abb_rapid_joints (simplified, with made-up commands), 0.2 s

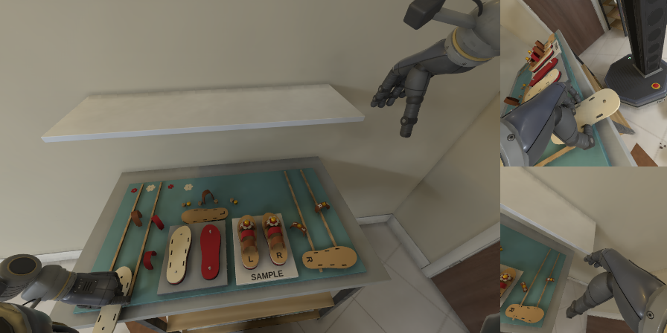R joints 47 99 -37 90 72 -115 34, 483 -255 481, 0 0 -100, 100 0 0, 96, tips 15 -12 123, 21 106 124, 4 106 125, -13 107 122, -28 104 102. L joints 106 84 -127 93 123 -61 -113, 231 392 17, -1 0 -100, -15 99 0, 32, tips 16 -14 109, 16 -79 108, 6 -44 65, -10 -42 58, -22 -41 53. Torso joints 601. Base. Camera 116 5 668, 73 4 -68, 5 -100 0
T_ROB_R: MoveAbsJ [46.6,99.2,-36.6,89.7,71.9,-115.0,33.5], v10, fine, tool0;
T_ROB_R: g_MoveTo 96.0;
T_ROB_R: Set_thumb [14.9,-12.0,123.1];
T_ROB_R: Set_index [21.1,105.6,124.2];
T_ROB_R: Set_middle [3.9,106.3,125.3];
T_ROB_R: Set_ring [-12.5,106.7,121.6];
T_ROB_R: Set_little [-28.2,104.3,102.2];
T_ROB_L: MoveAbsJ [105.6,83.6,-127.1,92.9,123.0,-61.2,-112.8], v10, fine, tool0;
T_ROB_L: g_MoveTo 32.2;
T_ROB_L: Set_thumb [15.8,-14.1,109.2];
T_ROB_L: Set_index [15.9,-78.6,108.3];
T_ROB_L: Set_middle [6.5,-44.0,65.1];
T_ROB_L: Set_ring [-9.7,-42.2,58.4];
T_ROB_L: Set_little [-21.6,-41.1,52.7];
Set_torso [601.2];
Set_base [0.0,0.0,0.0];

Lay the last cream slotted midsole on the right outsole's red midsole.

T_ROB_L: MoveAbsJ [105.9,84.3,-126.4,93.5,123.2,-61.7,-112.4], v40, fine, tool0;
T_ROB_L: g_MoveTo 17.2;
T_ROB_L: Set_thumb [15.9,-24.7,106.4];
T_ROB_L: Set_index [17.0,-68.4,105.3];
T_ROB_L: Set_middle [6.5,-44.9,64.0];
T_ROB_L: Set_ring [-9.9,-42.4,57.0];
T_ROB_L: Set_little [-21.5,-41.1,52.1];
